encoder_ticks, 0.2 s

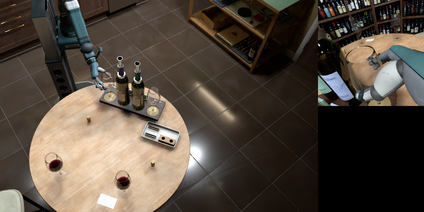R joints 75 17 124 -25 67, 253 -562 159, 70 -43 -57, -53 -85 0, 70, tips 15 8 124, 21 94 128, 4 91 125. Torso joints 677. Base. Camera 258 -1675 1451, 16 56 -81, 98 -22 4
2897,2246,3464,1767,2813,70,15,8,124,21,94,128,4,91,125,677,0,0,2048

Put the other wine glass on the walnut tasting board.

2897,2246,3464,1767,2813,67,15,7,124,21,95,127,4,92,126,677,0,0,2048
